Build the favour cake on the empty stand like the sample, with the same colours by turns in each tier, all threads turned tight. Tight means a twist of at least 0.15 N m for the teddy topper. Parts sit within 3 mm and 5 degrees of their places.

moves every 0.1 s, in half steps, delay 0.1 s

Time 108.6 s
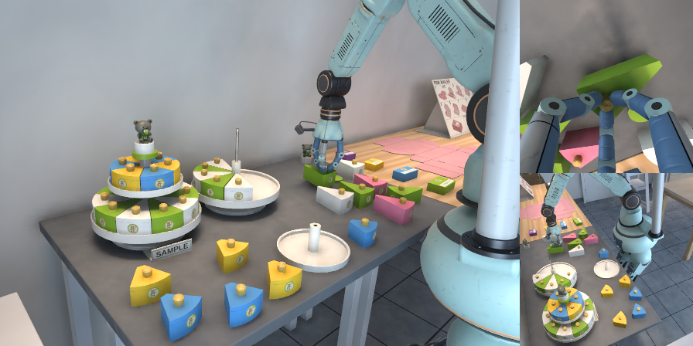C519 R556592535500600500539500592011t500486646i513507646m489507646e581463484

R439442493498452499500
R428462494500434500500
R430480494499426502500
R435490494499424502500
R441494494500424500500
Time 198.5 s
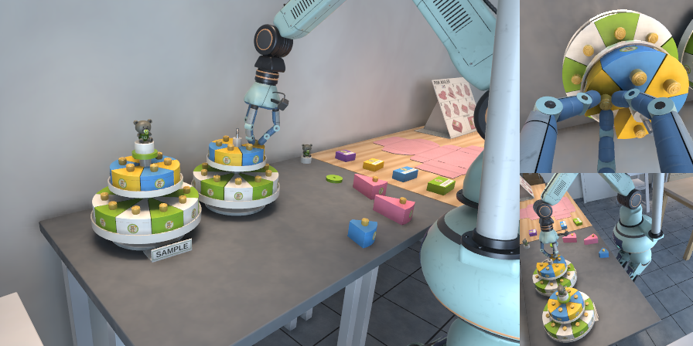C519 R501566504486599498401486496016t500483645i514508645m486508645e569456464

R499474497501498484500
R500450494503500472500
R507446477505504478500t500498501i501501501m498501501
R519460456502510492500i502501501m497501501
R531484430501522498500t500497501i503502502
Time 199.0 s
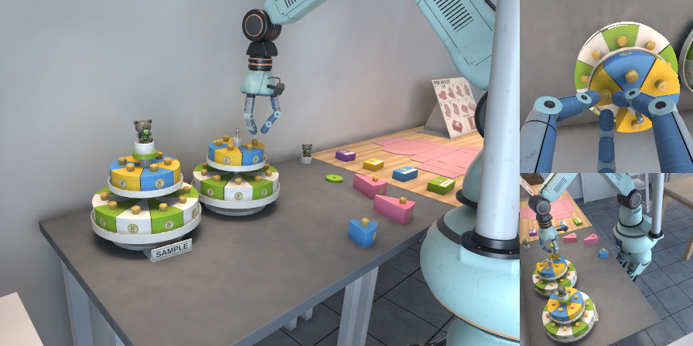C519 R503557501500600500400500497018t500482646i514509645m486509645e568455461

R541512410500532500500t500495500i505503501m495503501
R543532400498538499500t500496500
R543544400498544499500m497502501
R544548403500546500500
R545550401500546500500
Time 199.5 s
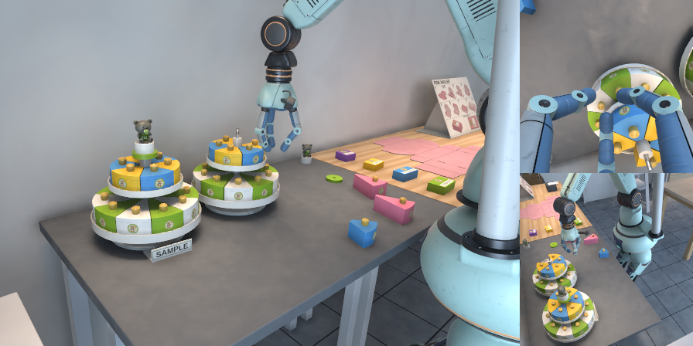C519 R514563476500600501405499532029t500477646i519511646m481511646e576446450

R542548402498544499500
R542550402498542499500
R543550405498538499500
R542548409498530499500
R535538425498518499500
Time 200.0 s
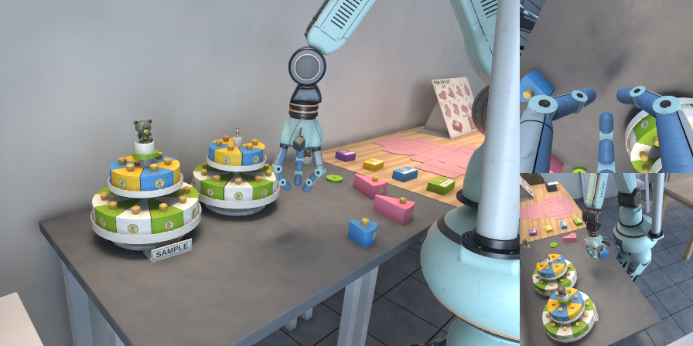C519 R526577449500600500424499565029t500477646i519512646m480511647e577444443

R525528443
R514516469
R505504491500500500500
R500500500
hold
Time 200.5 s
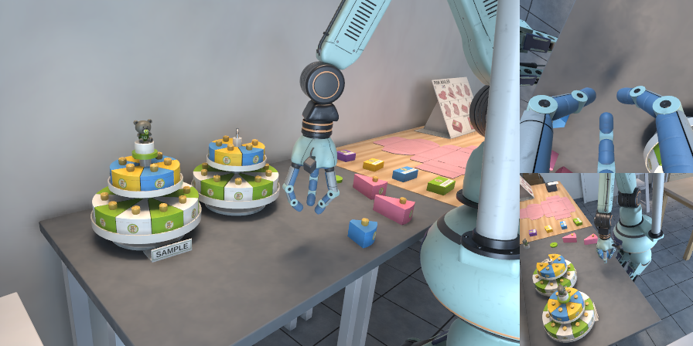C519 R531582439500600500427500569029t500477646i519512646m480511647e575444439

hold
B500497500
B500491500
B500485500
B500479500
B500475500
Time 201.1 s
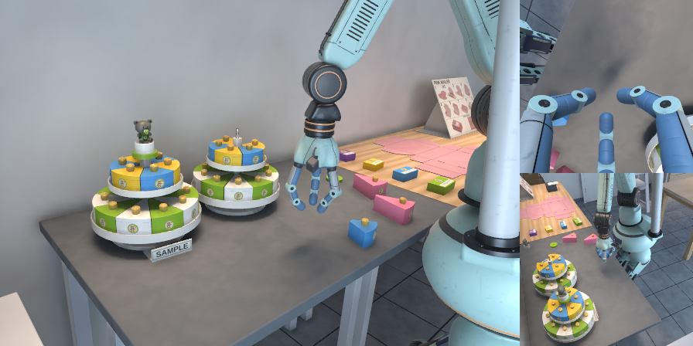C519 R533582441500600500427500569029t500477646i519512646m480511647e577444441

B500471500
B500468501
B500466501
B500466500
B500466500
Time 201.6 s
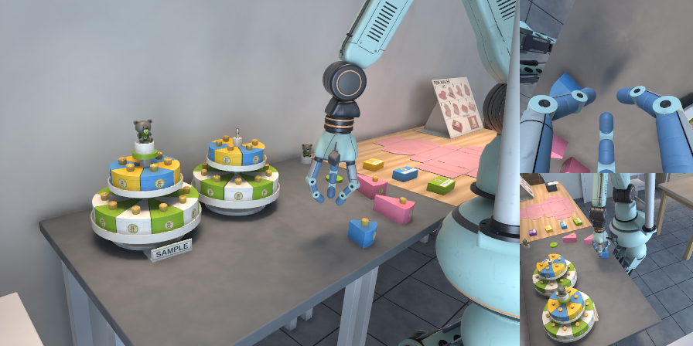C519 R545582452500600500427500568029t500477646i519512646m480511647e589444452

B500467500
B500470500
B500473500
B500479500
B500484500
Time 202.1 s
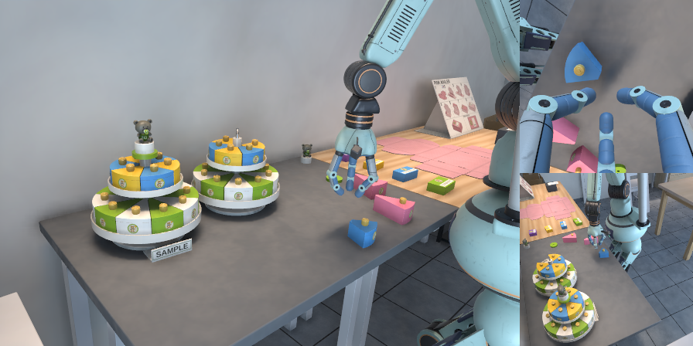C519 R558582464500600500427500568029t500477646i519512646m480511647e602444464

B500490500
hold
hold
hold
hold
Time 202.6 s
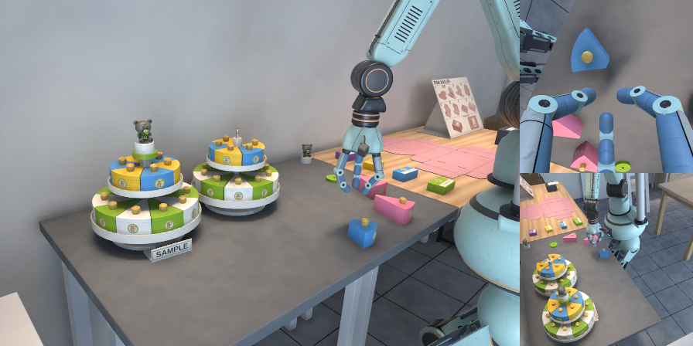C519 R562582467500600500427500568029t500477646i519512646m480511647e606444467

hold
R511516478
R520530456
R523536449
R522534450
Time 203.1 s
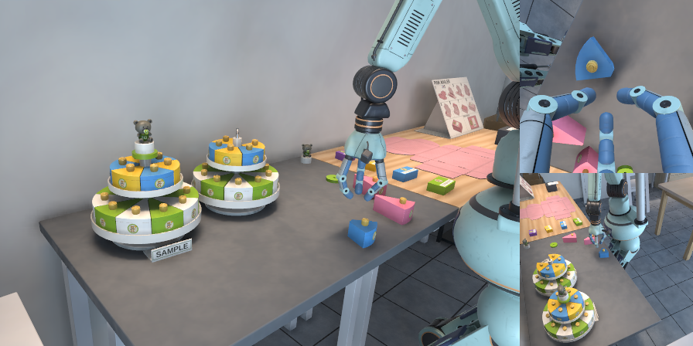C519 R564585462500600500427500568029t500477646i519512646m480511647e603445466

R516522469
hold
hold
hold
R499516497
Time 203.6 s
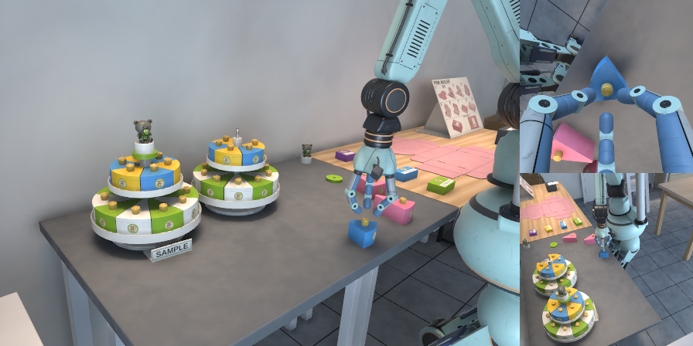C519 R567590455500600500427500568029t500477646i519512646m480511647e599447463

R497530497t500504500i497498500m504498500
R498534499t500502499i497498499m504498498
R500528500t500503500i497498500m503498500
R500516500t500502499i497498499m504498498
Rt500506498i493496497m508495497
